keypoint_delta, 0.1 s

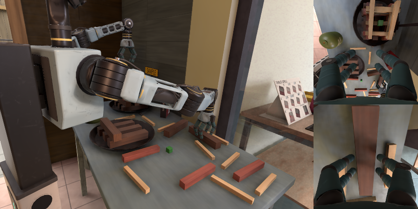R 277 441 836, 0 100 0, 87 0 49, 48, tips 19 -32 131, 19 32 131, -19 32 131, -19 -32 131. L -191 102 1179, 0 100 0, 82 0 57, 45, tips 19 31 131, 19 -30 131, -19 -30 131, -19 31 131. Base. Camera 1321, 2 32 95, 100 -5 0

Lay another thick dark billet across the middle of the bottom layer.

R500500500506500504494500497t500505500i500495500m500495500r500505500 L500500500497500498504500503t500500500i500499501m500499501r500500500 B500500500
